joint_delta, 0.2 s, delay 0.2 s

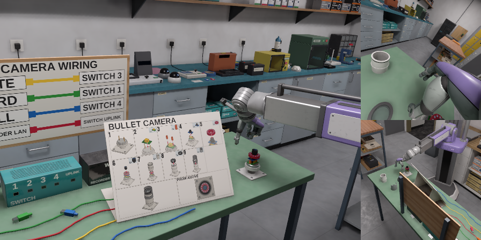R joints 13 86 154 -40 -78 99, 688 -272 107, 17 -7 -98, -23 -97 4, 71, tips 15 5 122, 24 91 122, 6 91 123, -8 32 78, -18 32 70. Torso joints 694. Base. Camera 300 890 604, 47 -81 -35, -85 -53 8

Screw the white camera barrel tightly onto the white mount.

R535468503474772303500t500500500i500500499m500500500r500500499l500500500 B500500500
